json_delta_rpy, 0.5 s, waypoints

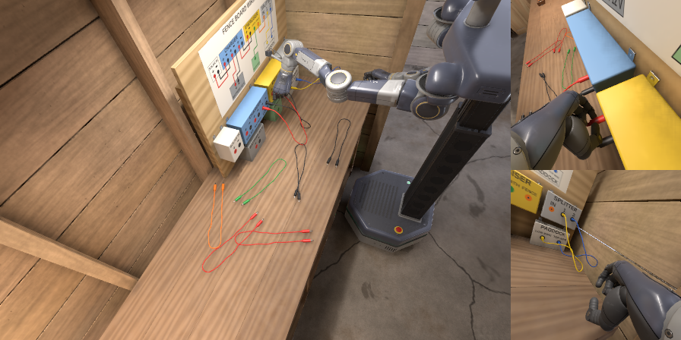R 325 -231 82, 53 -9 -84, 68 -55 48, 11, tips 17 29 106, 18 65 108, 6 43 74, -10 40 66, -21 39 60. L 699 77 188, 31 -27 -91, 3 -95 30, 0, tips 16 -38 105, 18 -59 108, 6 -45 63, -10 -43 56, -22 -42 51. Base. Camera 202 1015 1047, 37 -46 -81, -89 -44 -16

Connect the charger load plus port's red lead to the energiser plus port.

{"right": {"position": {"x": 2.1, "y": -0.2, "z": -0.9}, "rotation": {"roll": 0.1, "pitch": 0.2, "yaw": 0.0}, "thumb": {"thumb_x": -0.6, "thumb_y": 0.1, "thumb_z": -0.5}, "index": {"index_x": 0.0, "index_y": -0.1, "index_z": 0.0}, "middle": {"middle_x": 0.0, "middle_y": 0.0, "middle_z": -0.6}, "ring": {"ring_x": -0.1, "ring_y": 0.2, "ring_z": -0.5}, "little": {"little_x": 0.4, "little_y": 0.0, "little_z": 0.0}}, "left": {"position": {"x": 9.4, "y": -0.6, "z": 2.0}, "rotation": {"roll": -0.1, "pitch": -0.6, "yaw": -0.3}, "thumb": {"thumb_x": 5.5, "thumb_y": -25.8, "thumb_z": -20.9}, "index": {"index_x": 7.4, "index_y": 29.3, "index_z": -23.7}, "middle": {"middle_x": 0.0, "middle_y": 0.0, "middle_z": -0.6}, "ring": {"ring_x": -0.1, "ring_y": -0.1, "ring_z": -0.5}, "little": {"little_x": 0.9, "little_y": 0.4, "little_z": -0.1}}, "base": {"forward": 0.2, "left": 0.0, "turn_left": 0.0}}
